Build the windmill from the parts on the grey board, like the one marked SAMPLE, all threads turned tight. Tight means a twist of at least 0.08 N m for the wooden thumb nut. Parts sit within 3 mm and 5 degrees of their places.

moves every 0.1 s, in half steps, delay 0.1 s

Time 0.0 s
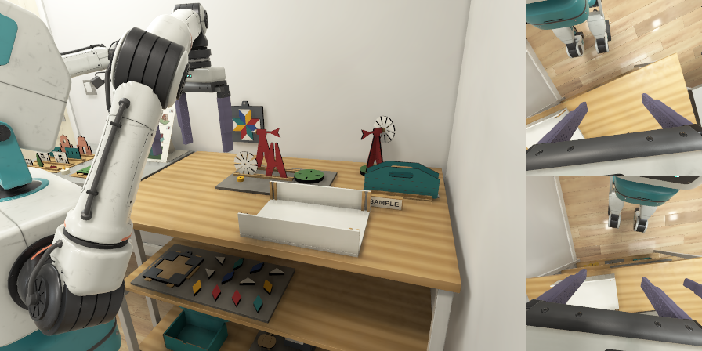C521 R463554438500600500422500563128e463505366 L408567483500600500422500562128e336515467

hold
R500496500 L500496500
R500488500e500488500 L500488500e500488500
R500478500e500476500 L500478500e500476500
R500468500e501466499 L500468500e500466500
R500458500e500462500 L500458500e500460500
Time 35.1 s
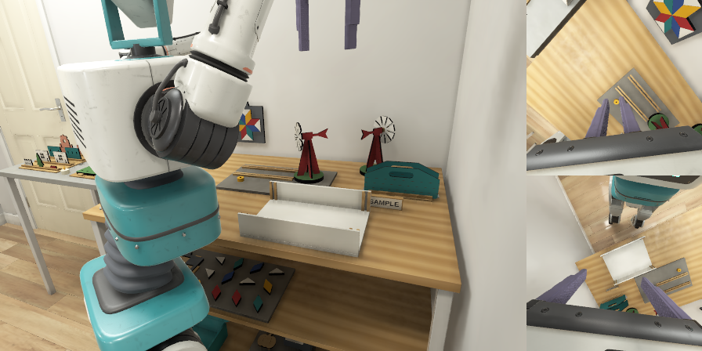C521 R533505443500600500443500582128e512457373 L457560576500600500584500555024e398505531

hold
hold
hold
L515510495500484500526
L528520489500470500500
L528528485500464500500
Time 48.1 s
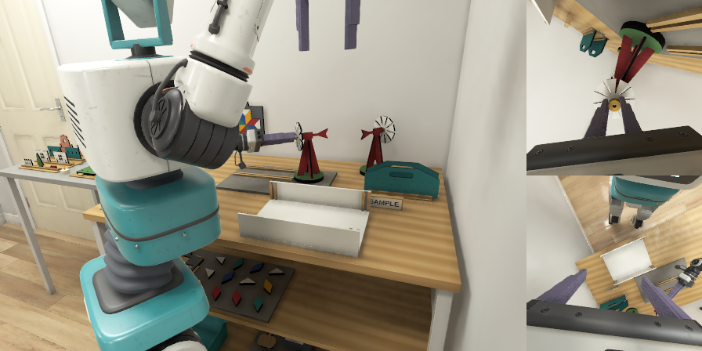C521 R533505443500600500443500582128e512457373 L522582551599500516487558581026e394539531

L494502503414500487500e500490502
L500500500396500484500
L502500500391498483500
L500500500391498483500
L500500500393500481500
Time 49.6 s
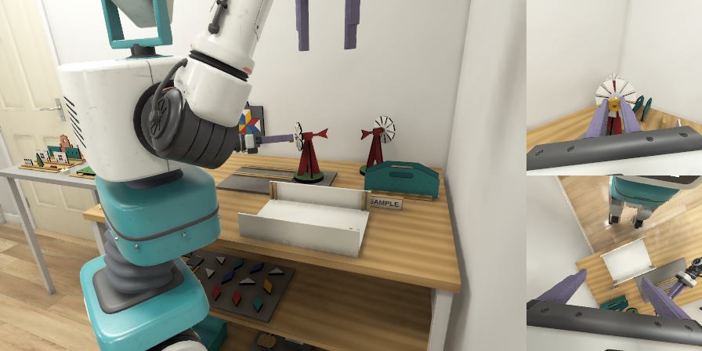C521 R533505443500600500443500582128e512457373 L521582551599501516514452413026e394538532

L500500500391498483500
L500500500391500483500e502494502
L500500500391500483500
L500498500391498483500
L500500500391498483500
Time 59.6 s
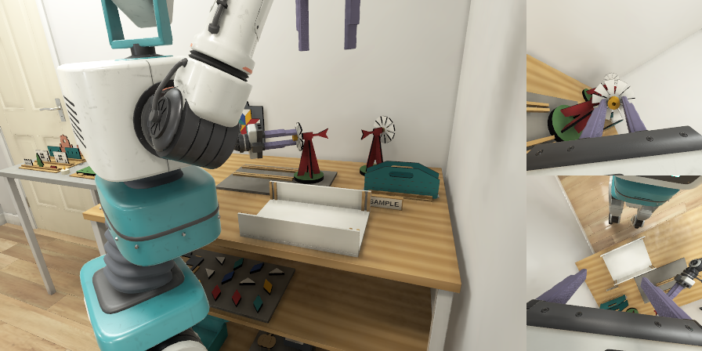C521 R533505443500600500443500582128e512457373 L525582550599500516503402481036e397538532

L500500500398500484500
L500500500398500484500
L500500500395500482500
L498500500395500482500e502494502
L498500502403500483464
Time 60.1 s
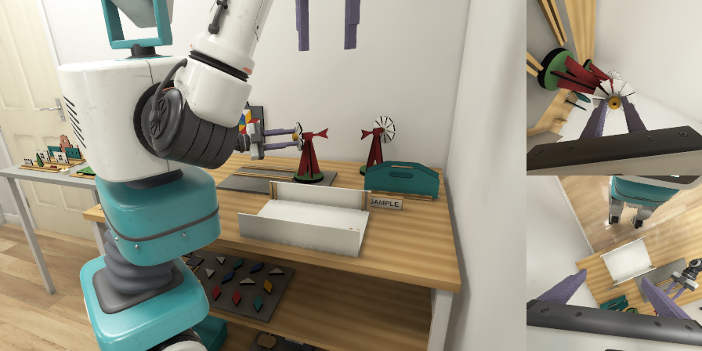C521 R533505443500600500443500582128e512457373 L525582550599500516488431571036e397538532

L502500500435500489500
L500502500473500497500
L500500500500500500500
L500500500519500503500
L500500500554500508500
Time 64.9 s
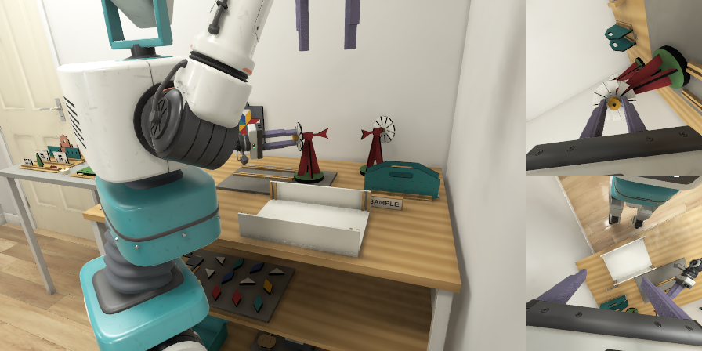C521 R533505443500600500443500582128e512457373 L525582550599500516498599515036e398538532

L500502498395500482500
L500500500395500482500
L500500500397500482500
L500500500397500482500e504496501
L500500500395500482500
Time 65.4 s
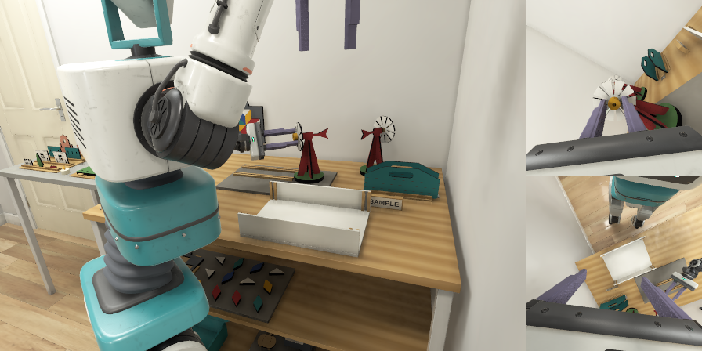C521 R533505443500600500443500582128e512457373 L525582550599500517512566426036e398538532

L500498500395502482500
L500502500397502482500
L500500502397500482500
L500500500396500484500
L500500500396500484500e502494502
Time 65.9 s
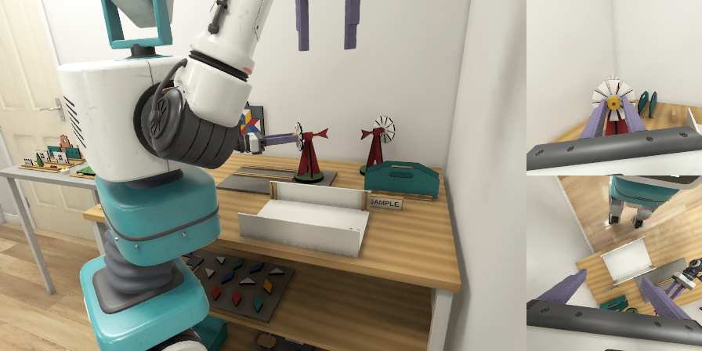C521 R533505443500600500443500582128e512457373 L525582550599500516515473405036e397539532

L500500500395500482500
L500500500395500482500
L500500500395500482500
L500498500397500482500
L500500500398500484500
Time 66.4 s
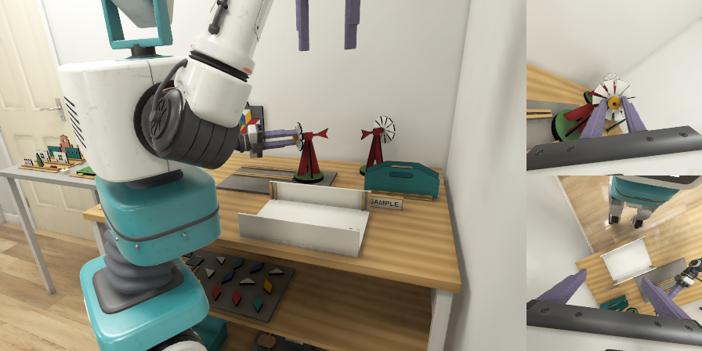C521 R533505443500600500443500582128e512457373 L525582550599500516504404471036e397539532

L500502500396500484500e504498501
L500500500395500482500
L500500500395500482500
L500500500396500484500
L500500500404500485464
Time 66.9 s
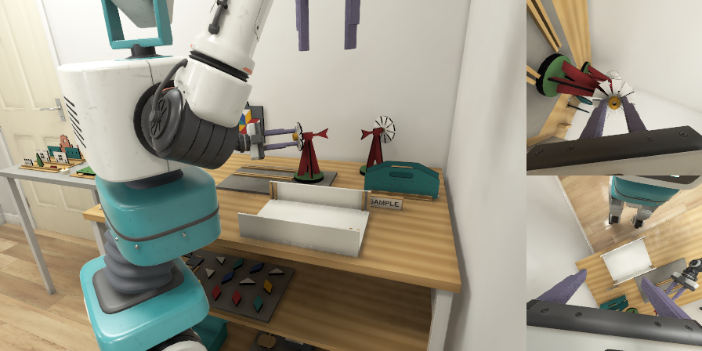C521 R533505443500600500443500582128e512457373 L525582550599500516489424564036e397539532

L500500500437500489500e504496501
L500500500473500495500
L500500500500500500500
L500500500519500503500
L500500500552500509500
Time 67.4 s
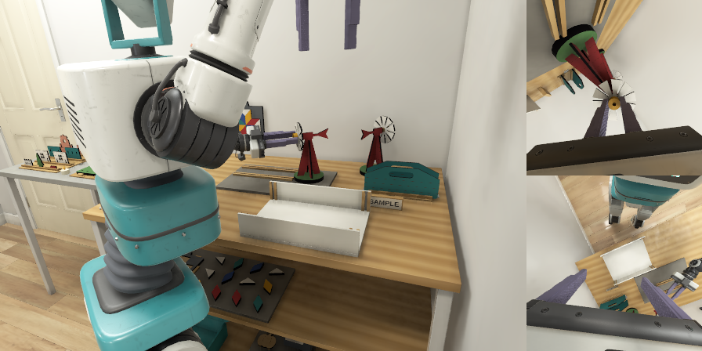C521 R533505443500600500443500582128e512457373 L525582550599500516486449585026e398538532

L500500500586500515500
L500500500601500516500
L500500500602500516500e504498501
L500500500603500518500
L500500500603500518500
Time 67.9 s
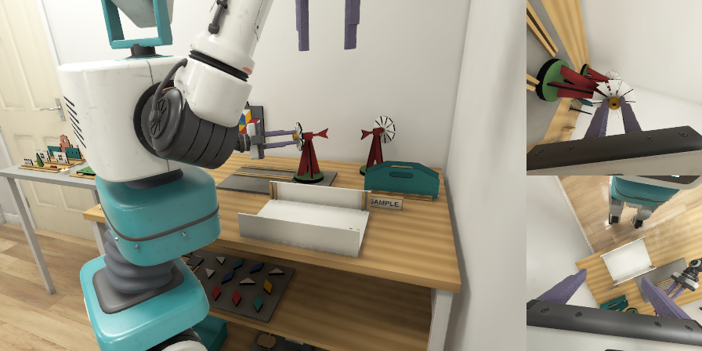C521 R533505443500600500443500582128e512457373 L525582550599500516496403522026e398538532

L500500500602500516500
L500500500602500516500
L500500500603500518500e504496501
L500500500604500516500
L502500500604500516500
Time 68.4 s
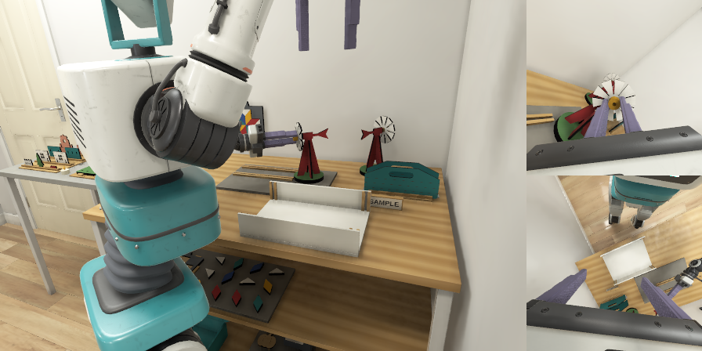C521 R533505443500600500443500582128e512457373 L525582550599500516511428432026e398538532

L500500500603500518500
L500500500603500518500
L500500500602500516500e502494502
L500500500602500516500
L502500500603500518500
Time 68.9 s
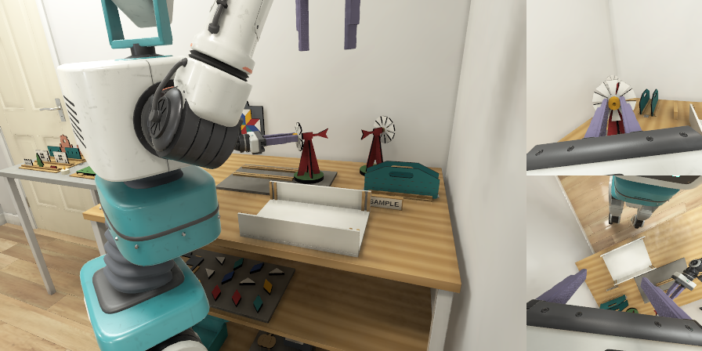C521 R533505443500600500443500582128e512457373 L525582550599500516516518403026e398538532

L500500500603500518500
L500500500602500516500
L500500500602500516500
L502500500603500518500e504496501
L500500500603500518500
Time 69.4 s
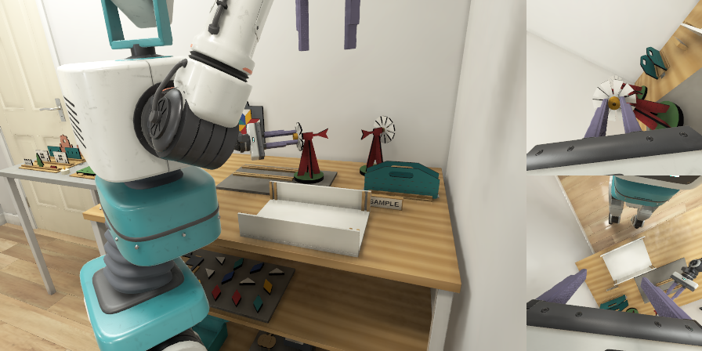C521 R533505443500600500443500582128e512457373 L525582550599500516505595470026e398538532

L500500500603500518500
L500500500602500516500
L500500500602500516500e504498501
L500500500603500518500
L502500500597500517510
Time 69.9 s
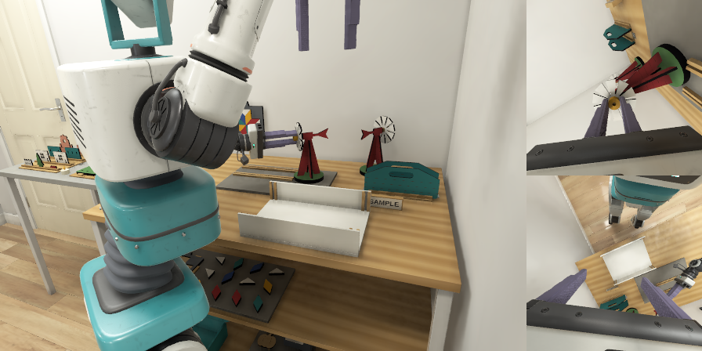C521 R533505443500600500443500582128e512457373 L525582550599500516491583554026e398538532

L500500500563500509500
L500500500527500503500
hold
hold
hold
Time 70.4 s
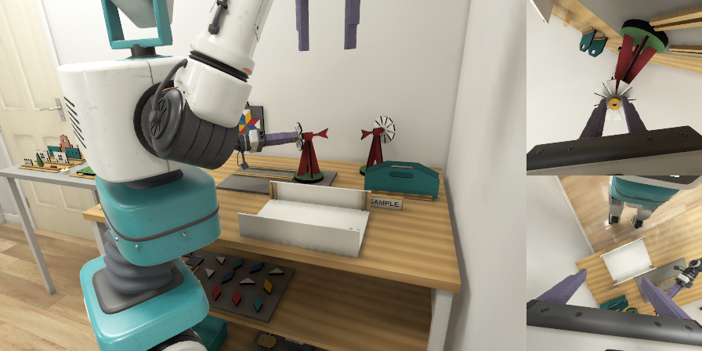C521 R533505443500600500443500582128e512457373 L525582550599500516487556582036e398538532

hold
L500500500456500494500
L500500500412500485500
L500500500397500482500e504496501
L500500500397500482500
L500500500395500482500
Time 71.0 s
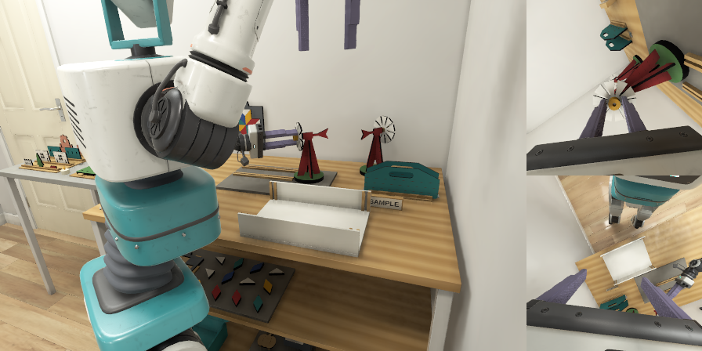C521 R533505443500600500443500582128e512457373 L525582550599500516496597525036e398538532

L500502500396500484500
L500500500398500484500
L500498500397500482500
L500500500395500482500e504498501
L500500500395500482500
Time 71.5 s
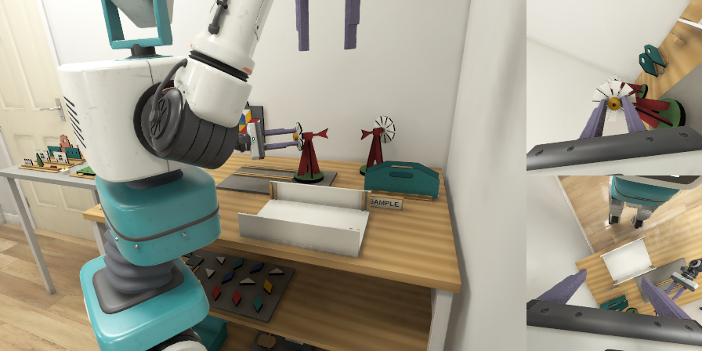C521 R533505443500600500443500582128e512457373 L525582550599500516511573433036e398538532

L500498500397500482500
L498502500395500482500
L500500502395500482500
L500500500397500482500e504496501
L500500500397500482500
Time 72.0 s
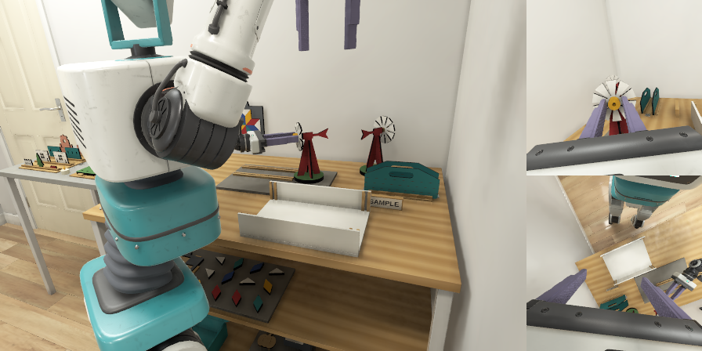C521 R533505443500600500443500582128e512457373 L525582550599500516516483403036e398538532

L500500500395500482500
L500502500396500484500
L500500500395500482500
L500500500395500482500
L500500500397500482500e504498501
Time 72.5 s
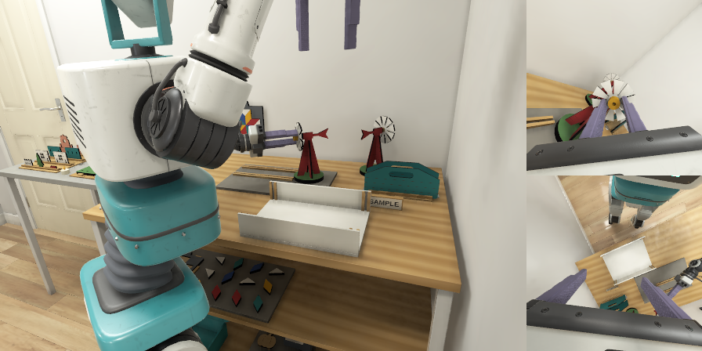C521 R533505443500600500443500582128e512457373 L525582550599500516506408462036e398539532

L500498500397500482500
L500500500396500484500
L500500500396500484500
L500500500395500482500
L500502500395500482500e504498501
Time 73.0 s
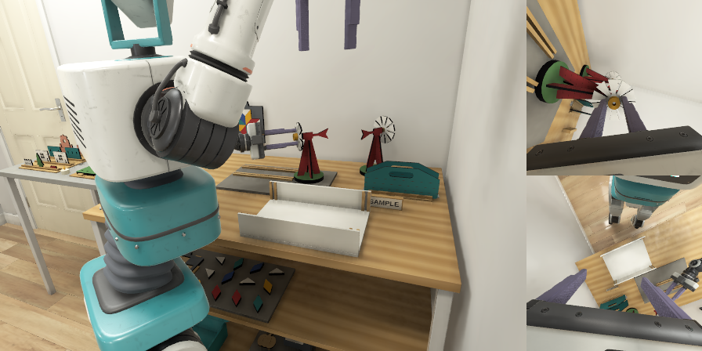C521 R533505443500600500443500582128e512457373 L525582550599500516491418556036e397539532

L500500500403500483464
L500498500437500489500
L500500500473500497500
L500500500500500500500
L500500500519500503500
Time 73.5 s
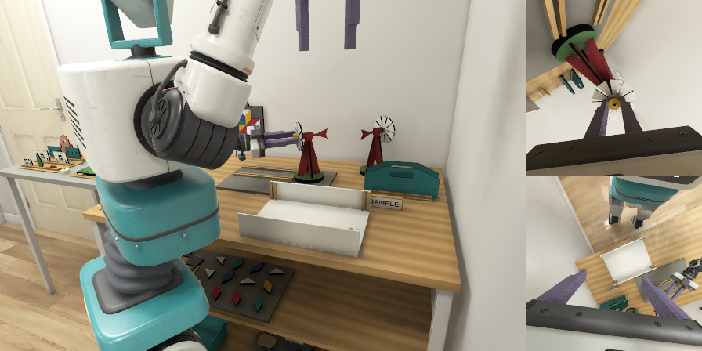C521 R533505443500600500443500582128e512457373 L525582550599500516485454587027e398539532

L500500500552500509500
L500500500586500515500
L500500500601500516500e504496501
L500500500603500518500
L500500500603500518500
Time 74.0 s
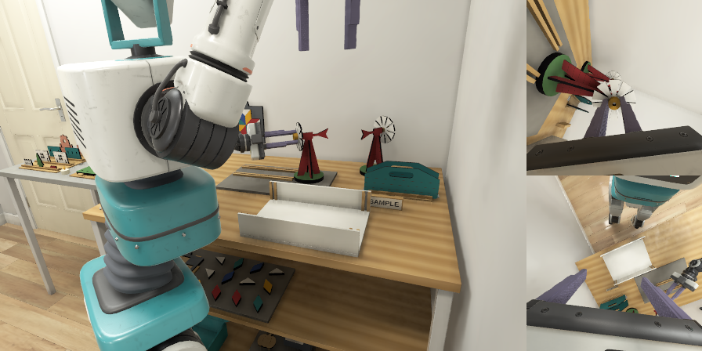C521 R533505443500600500443500582128e512457373 L525582550599500516495405532027e398538532

L500500500602500516500
L500500500602500516500
L500500500603500518500e502494502
L500500500603500518500
L502500500602500516500
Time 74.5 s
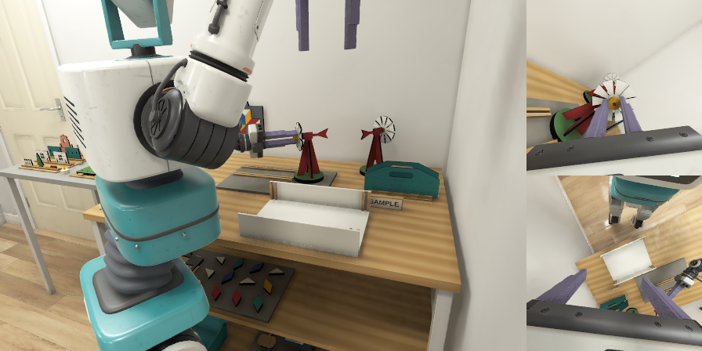C521 R533505443500600500443500582128e512457373 L525582550599500516510421439027e398538532

L500500500602500516500
L500500500605500518500
L500500500605500518500
L500500500602500516500e504496501
L500500500602500516500
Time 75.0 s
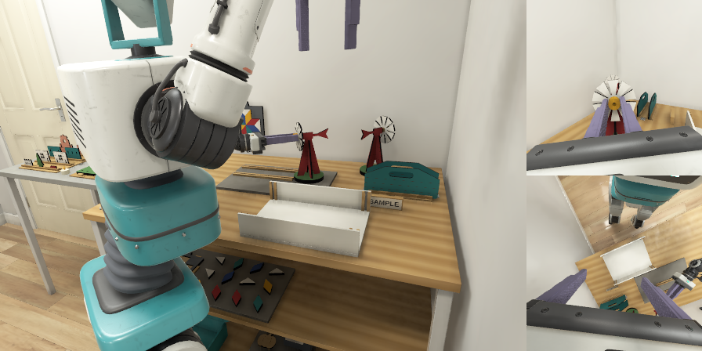C521 R533505443500600500443500582128e512457373 L525582550599500516516508402027e398538532

L502500500603500518500
L500500500603500518500
L500500500602500516500
L500500500602500516500e504498501
L500500500603500518500
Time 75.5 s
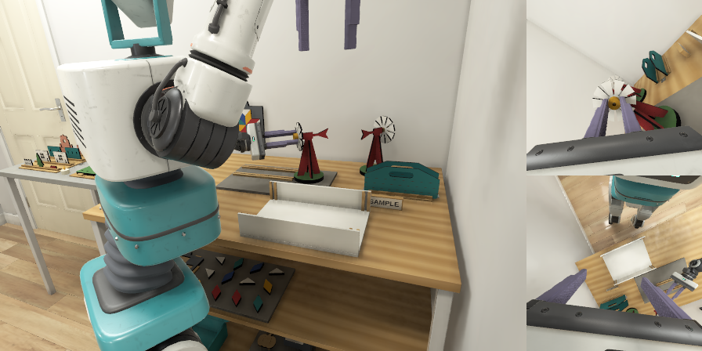C521 R533505443500600500443500582128e512457373 L525582550599500516508588453027e398538532

L502500500603500518500
L500500500602500516500
L500500500602500516500
L500500502603500518500e504496501
L500500500603500518500
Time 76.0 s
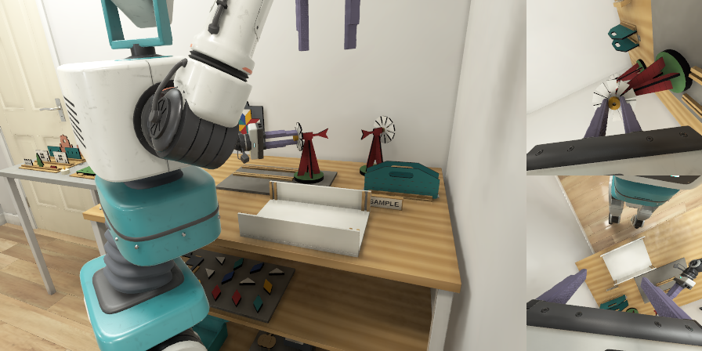C521 R533505443500600500443500582128e512457373 L526582550599500516492588546027e398538532

L502500500596500515510
L500500500563500509509
L500500500527500505500
hold
hold
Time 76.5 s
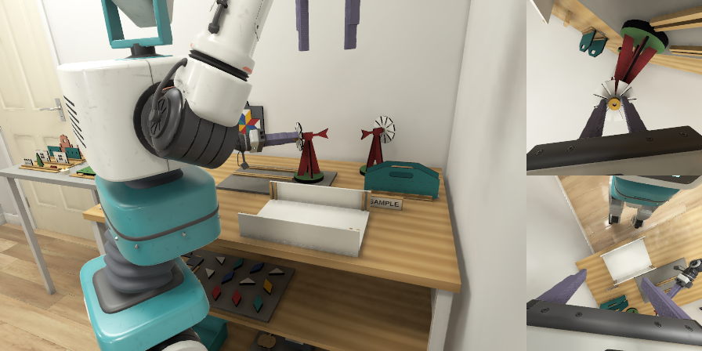C521 R533505443500600500443500582128e512457373 L526582550599500516486555582036e398538532

hold
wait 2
L500500500456500492500
L500500500412500485500
L500500500397500482500e504498501
L500502500397500482500
